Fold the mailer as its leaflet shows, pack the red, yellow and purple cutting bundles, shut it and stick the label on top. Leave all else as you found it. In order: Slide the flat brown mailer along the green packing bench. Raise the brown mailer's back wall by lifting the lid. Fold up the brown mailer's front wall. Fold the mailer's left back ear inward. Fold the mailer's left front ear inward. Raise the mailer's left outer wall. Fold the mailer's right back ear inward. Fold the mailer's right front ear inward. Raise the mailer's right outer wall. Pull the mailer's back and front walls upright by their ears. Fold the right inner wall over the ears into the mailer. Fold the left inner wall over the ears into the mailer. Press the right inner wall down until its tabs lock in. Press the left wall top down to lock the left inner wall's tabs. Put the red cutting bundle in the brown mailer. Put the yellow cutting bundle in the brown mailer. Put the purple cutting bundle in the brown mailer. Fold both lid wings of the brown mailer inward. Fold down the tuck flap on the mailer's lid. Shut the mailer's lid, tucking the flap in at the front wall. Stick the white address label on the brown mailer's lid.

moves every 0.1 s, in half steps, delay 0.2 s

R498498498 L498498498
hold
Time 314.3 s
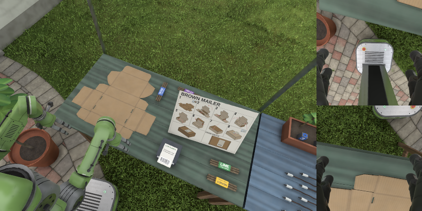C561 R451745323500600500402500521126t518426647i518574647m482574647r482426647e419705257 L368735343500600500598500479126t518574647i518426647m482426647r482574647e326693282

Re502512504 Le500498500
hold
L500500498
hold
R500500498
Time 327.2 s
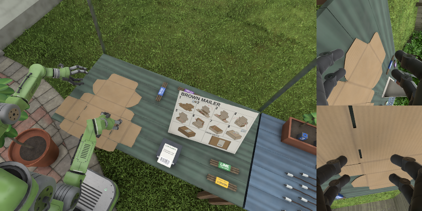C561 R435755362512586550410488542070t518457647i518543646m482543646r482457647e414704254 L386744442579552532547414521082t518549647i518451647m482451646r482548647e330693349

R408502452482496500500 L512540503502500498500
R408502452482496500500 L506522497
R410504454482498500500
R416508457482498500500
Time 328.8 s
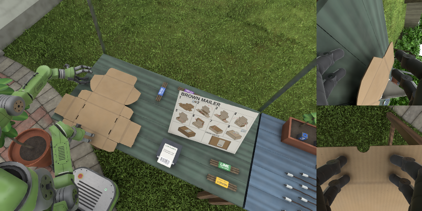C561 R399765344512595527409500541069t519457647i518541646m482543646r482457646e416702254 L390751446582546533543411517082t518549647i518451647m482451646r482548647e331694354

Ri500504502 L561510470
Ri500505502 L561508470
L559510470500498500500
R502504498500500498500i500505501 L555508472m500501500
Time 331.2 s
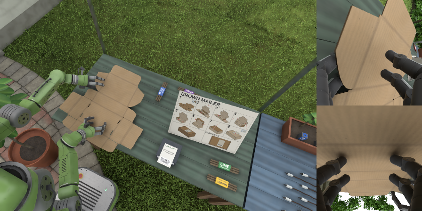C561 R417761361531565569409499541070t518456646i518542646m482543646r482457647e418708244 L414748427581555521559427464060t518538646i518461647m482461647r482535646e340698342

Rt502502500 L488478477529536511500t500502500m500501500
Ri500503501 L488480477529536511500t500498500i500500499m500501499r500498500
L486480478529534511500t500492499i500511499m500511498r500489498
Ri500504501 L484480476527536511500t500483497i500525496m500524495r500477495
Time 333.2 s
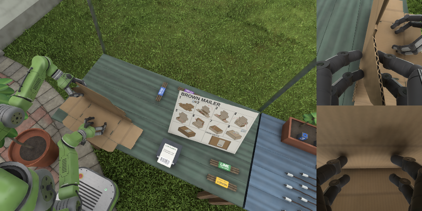C561 R417762361531565569409499541070t519458646i518543646m482543646r482457647e418708244 L395733396565571473460501408000t518507639i518491639m482489640r482505638e335694337

L488508465521512492500
L490510465521512494500r500482489
Ri500507500 L492512465519512494500m500522488
Ri500507500 L494512465519512494500t500492496
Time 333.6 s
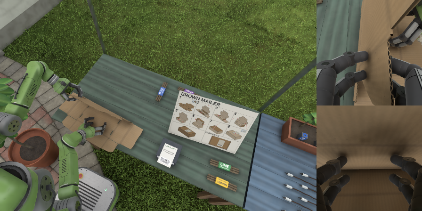C561 R417762361530565569409500540070t519457646i518542646m482543646r482457647e418708244 L391735389566572477452517414000t518507639i518491639m482489641r482505639e332699327

Ri500508501 L496514465519512496500
L496514465516512498500
L497516468516510498500
Rt500504501 L497516470516510498500m500521489r500481489
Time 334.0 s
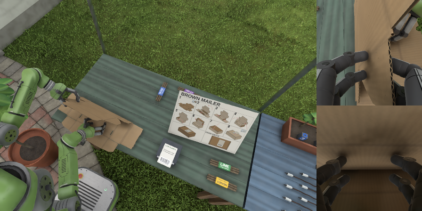C561 R417762361530566569409500540072t519456646i518544646m482543646r482457647e418708244 L388737383566573483446531422000t518506640i518491640m482490641r482505639e330703318

Ri500505502 L495518469516510498500i500513494m500520489
Ri500504502 L495520471516510500500
Re500502502 L495522471514510499500t500492495e492522463
L496516477510506499500
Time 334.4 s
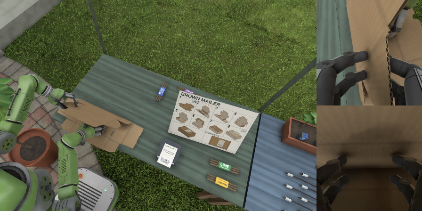C561 R417762360530566569409500541072t518457647i518545647m482543646r482457647e418708244 L386741378566574489441542431000t518507640i518491640m482490641r482505639e328706310

Ri500503501 L513494513488494501500r500480488
L529470549464482502500
Ri500502500 L539460572451476505500i500512494m500519490
Rt501502499i500501500 L542466581449474507500
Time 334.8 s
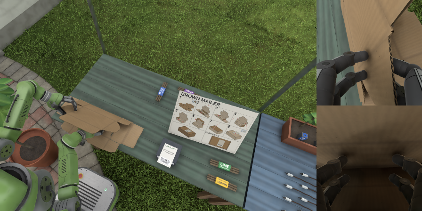C561 R417762360530565569409499541072t518458647i518545647m482543646r482457647e418708244 L386740378566574489442542430000t519507640i518492640m482491640r482505639e329706314

L543482585450476513500r500482489
Ri500499500 L543494585452476517500r500483490
Rt501501500 L542504583452476521500r500483491
L538508576456476520500t500494496r500484492
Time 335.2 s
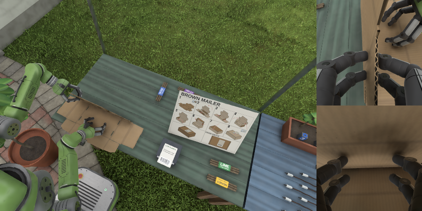C561 R417762360530565569409499541072t518458646i518546647m482543646r482457647e418708244 L393733394565572475454511412000t519506639i518492639m482491640r482504637e335694339

Ri500498500 L525510549470484513500i500512494
L510506519t500494497
Lm500520490
Ri500497500 Li500513493
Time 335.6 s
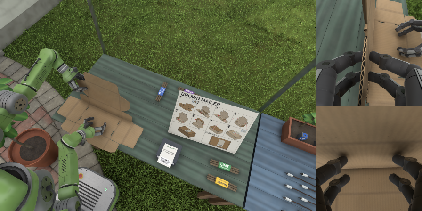C561 R417762361531566569409499541072t519458646i518545646m482543646r482457647e418708244 L399733407561570464465483408000t519505638i518491640m482491640r482504637e341684355

Ri500497501
Rt501501500
R502512496498498498500t500503500m500498500r500502499
R499490488493490489500t500504500i500494500m500495500r500505499
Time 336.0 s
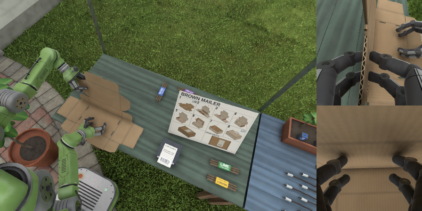C561 R417762361531565569409500541072t519458646i518545646m482543646r482457647e418708244 L399733407561571465466484407000t519506639i518492640m482491641r482504638e341684355

R494464479488480479500t500514498i500480498m500480497r500519497
R487452470487472470500t500526495i500462491m500464491r500535491 Lm500519489
R484458458486466464500t500531491i500458485m500458485r500541485
R482474446482462460500t500493502i500509502m500511503r500490503
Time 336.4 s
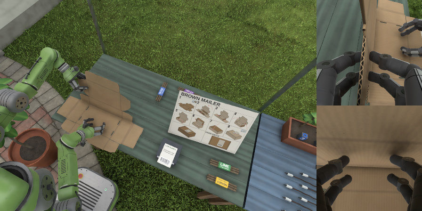C561 R416757358530566569406511531050t519467645i518532646m482531645r482469645e420706241 L400733407561571465466484407000t519506639i518491640m482491641r482504638e341684355

R480488438478458456500t500488505i500517507m500519508r500482508
R481496434479456454500t500483505i500524508m500524507r500477507
R483498434478456456500t500498501i500507502m500506502r500494502 Lr500484492
R484504438480454458500t500499500m500502500r500498500
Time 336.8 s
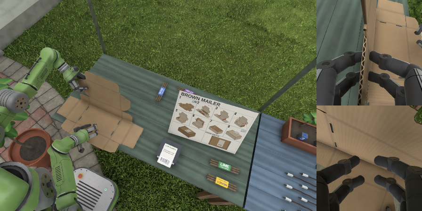C561 R412753346531566568409542500037t519472646i518525646m482525646r482474646e427701233 L399733407561571465466484407000t519506639i518492640m482491641r482504638e341684354

R486512444480452458500t500502500i500498500m500498500r500502500
R491526453484448462500t500503499i500496499m500496499r500504499
R496540463485444466500t500510497i500485496m500485496r500515496
R501548470485442468500t500503500i500497500m500497500r500503500
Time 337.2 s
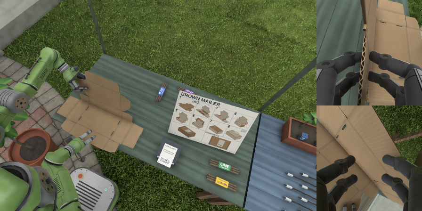C561 R409754334528567569433565464042t519471646i518529646m482529646r482471646e436701227 L399733407561571465466484407000t519506639i518492640m482491641r482504638e341684354

R501548474487444472500t500502500i500496500m500496500r500504500
R500530482492462483500t500512497i500484495m500483495r500516495 Li500514492
Rt500499501i500500501m500500501r500500501
R498502498t500497502i500506502m500506502r500494502
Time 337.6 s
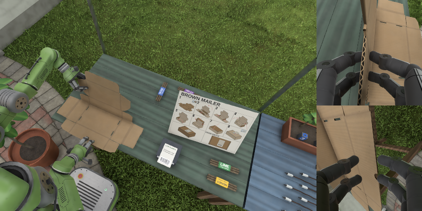C561 R409764328514569571468571437029t519477645i518521645m482521645r482479645e436700218 L399733407561571465466484407000t519506639i518492640m482491641r482504638e341684355

R500500500500500500500
R500500500
hold
Re507536493
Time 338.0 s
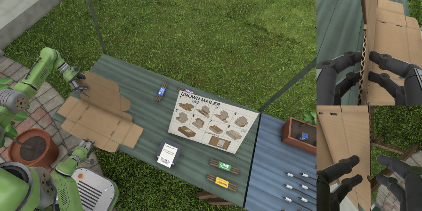C561 R409764328513570571471571436030t519477647i518522646m482522646r482478646e436700218 L399733407561571465466484407000t519506639i518492640m482491641r482504638e341684355

Rm500501500e507536493
hold
Lm500520489r500485493
R506504503t500502500i500499500m500498500r500501500
R519512510t500508498i500490497m500489497r500510497
R524516519502502498500t500504500i500496500m500496500r500504500
